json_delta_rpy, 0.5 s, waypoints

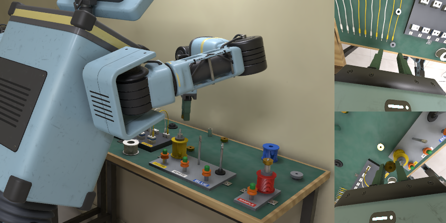R 477 -74 151, 0 1 -100, -63 -77 -1, 29. L 360 365 161, -1 0 -100, 0 -100 0, 39. Base. Camera -593 -968 605, 70 64 -30, 68 -73 3

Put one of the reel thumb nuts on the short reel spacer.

{"right": {"position": {"x": -40.1, "y": -13.5, "z": 15.5}, "rotation": {"roll": -0.3, "pitch": 0.3, "yaw": 0.0}, "grip": 0.00}, "left": {"position": {"x": 0.0, "y": 0.0, "z": 0.1}, "rotation": {"roll": -0.2, "pitch": -0.4, "yaw": -0.1}}, "base": {"forward": 0.2, "left": 0.0, "turn_left": 0.0}}
